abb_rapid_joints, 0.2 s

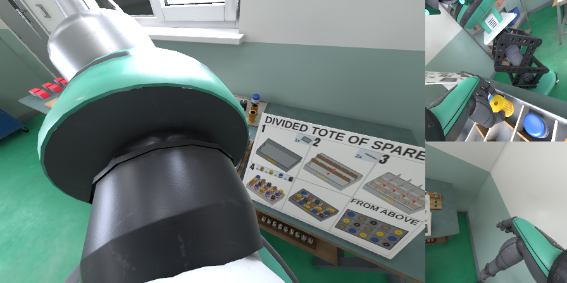R joints 10 124 32 102 117 -79 28, 417 -311 527, 0 0 -100, 100 0 0, 96, tips 15 -12 123, 21 106 124, 4 106 125, -13 107 122, -28 104 102. L joints 28 138 -91 122 -14 60 27, 75 434 116, 1 -10 -100, -13 99 -10, 21, tips 15 -22 124, 15 -70 125, 7 -45 62, -10 -43 56, -22 -42 51. Torso joints 282. Base. Head 71 48. Camera 62 74 532, 15 63 -76, 94 -33 -8
T_ROB_R: MoveAbsJ [9.8,123.9,31.6,102.4,116.6,-79.2,28.0], vmax, fine, tool0;
T_ROB_R: g_MoveTo 96.0;
T_ROB_R: Set_thumb [15.0,-12.0,123.1];
T_ROB_R: Set_index [21.1,105.6,124.2];
T_ROB_R: Set_middle [4.0,106.3,125.3];
T_ROB_R: Set_ring [-12.5,106.7,121.6];
T_ROB_R: Set_little [-28.1,104.4,102.2];
T_ROB_L: MoveAbsJ [27.8,137.8,-90.6,121.6,-13.7,60.2,27.2], vmax, fine, tool0;
T_ROB_L: g_MoveTo 21.0;
T_ROB_L: Set_thumb [15.1,-21.5,124.2];
T_ROB_L: Set_index [14.9,-70.3,125.3];
T_ROB_L: Set_middle [6.7,-44.8,62.3];
T_ROB_L: Set_ring [-9.9,-43.1,55.7];
T_ROB_L: Set_little [-22.1,-42.0,50.7];
Set_torso [281.6];
Set_base [0.0,0.0,0.0];
Set_head [70.7,48.4];

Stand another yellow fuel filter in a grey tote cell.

T_ROB_R: Set_thumb [14.9,-12.0,123.1];
T_ROB_L: MoveAbsJ [27.9,132.7,-92.7,119.6,-14.1,56.8,26.0], vmax, fine, tool0;
T_ROB_L: g_MoveTo 6.0;
T_ROB_L: Set_thumb [16.0,-33.2,122.0];
T_ROB_L: Set_index [16.2,-59.3,123.2];
T_ROB_L: Set_middle [6.7,-44.8,62.2];
T_ROB_L: Set_ring [-10.0,-43.3,55.6];
T_ROB_L: Set_little [-21.5,-42.1,51.3];
